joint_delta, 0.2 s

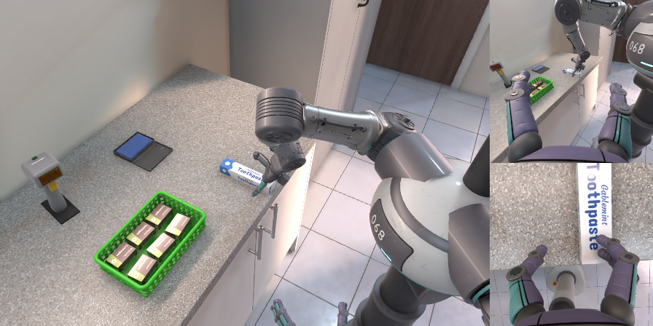R joints 114 4 -33 135 -21 42 141, 226 -353 38, 29 -32 -90, -71 -71 2, 55, tips 0 -33 96, 8 32 97, -8 34 93. L joints 134 54 29 111 30 -61 -42, 291 98 287, -13 -99 -7, -97 14 -21, 83, tips 0 50 96, 8 -49 97, -8 -49 97. Torso joints 436. Camera 441 301 810, -18 -68 -71, -97 24 1

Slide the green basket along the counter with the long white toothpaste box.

R464519516474509515500491t500506500i500495500m500491504 L500496503499503502501500 T499
